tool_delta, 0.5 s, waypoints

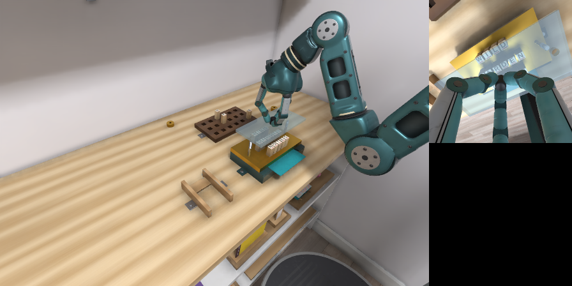R 172 326 516, 0 100 0, 93 0 -36, 10, tips 0 -13 152, 12 7 152, -12 7 152. Base. Camera 1261, 2 63 78, 100 -2 0

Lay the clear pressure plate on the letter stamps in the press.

R500500510500500500490t500513494i485490490m515490490 B500500500
